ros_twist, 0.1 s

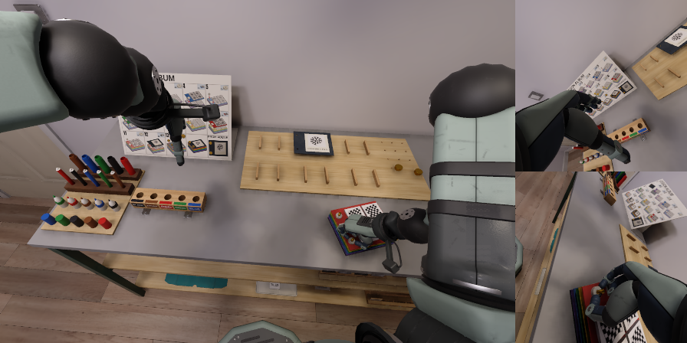R 323 -323 844, -7 -8 -99, 81 58 -11, 8, tips 15 24 90, 15 52 91, 5 37 55, -8 32 49. L 476 60 1152, 0 0 -100, -100 0 0, 81, tips 13 10 103, 18 -89 104, 3 -89 105, -11 -90 102. Base. Camera 129 -17 1457, 62 -13 -77, -21 -98 0

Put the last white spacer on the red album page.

right_twist: {linear: {x: 0.000, y: 0.000, z: 0.000}, angular: {x: 0.00, y: 0.00, z: 0.00}}
right_gripper: {position: 0.013}
right_thumb: {thumb_x: -0.005, thumb_y: -0.023, thumb_z: 0.000}
right_index: {index_x: -0.005, index_y: 0.029, index_z: 0.000}
right_middle: {middle_x: 0.000, middle_y: 0.000, middle_z: 0.015}
right_ring: {ring_x: 0.000, ring_y: 0.000, ring_z: 0.018}
left_twist: {linear: {x: 0.000, y: 0.000, z: 0.000}, angular: {x: 0.00, y: 0.00, z: 0.00}}
left_gripper: {position: 0.081}
left_thumb: {thumb_x: 0.000, thumb_y: 0.000, thumb_z: 0.000}
left_index: {index_x: 0.000, index_y: 0.000, index_z: 0.000}
left_middle: {middle_x: 0.000, middle_y: 0.000, middle_z: 0.000}
left_ring: {ring_x: 0.000, ring_y: 0.000, ring_z: 0.000}
cmd_vel: {linear: {x: 0.000, y: 0.000}, angular: {z: 0.00}}
